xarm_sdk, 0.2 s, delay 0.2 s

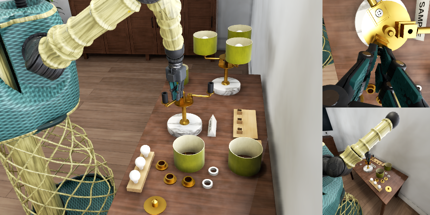R 583 -286 222, 0 0 -100, 52 -85 0, 9. Base. Camera 0 -1370 937, 35 77 -53, 89 -46 -7
arm.set_servo_cartesian([583.0, -285.6, 221.7, 179.7, 0.0, 31.6])
arm.set_gripper_position(71)
base.move(0.0, 0.0, 0.0)

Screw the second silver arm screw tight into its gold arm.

arm.set_servo_cartesian([582.0, -271.0, 220.4, 179.8, 0.1, -16.9])
arm.set_gripper_position(0)
base.move(0.1, 0.0, 0.0)
